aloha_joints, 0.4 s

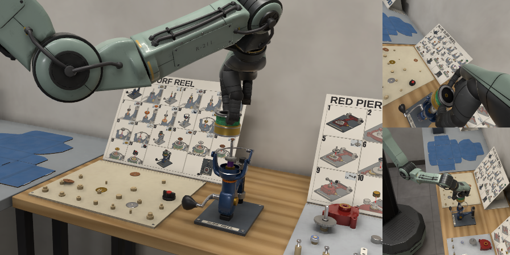R joints -5 37 77 35 -98 -60, 694 171 233, -1 0 -100, 26 97 0, 34, tips 22 20 135, 22 91 133, 8 54 76, -13 51 68. Torso joints 730. Base. Camera 360 -660 440, 28 93 -25, 96 -28 5
[-0.080, 0.652, 1.338, 0.608, -1.718, -1.051, 0.29, 0.022, 0.020, 0.135, 0.022, 0.091, 0.133, 0.008, 0.054, 0.076, -0.013, 0.051, 0.068, 0.730, 0.000, 0.000, 0.000]

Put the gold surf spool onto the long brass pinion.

[-0.059, 0.669, 1.289, 0.607, -1.705, -1.095, 0.16, 0.022, 0.027, 0.134, 0.022, 0.084, 0.132, 0.008, 0.053, 0.077, -0.013, 0.051, 0.068, 0.730, 0.000, 0.000, 0.000]
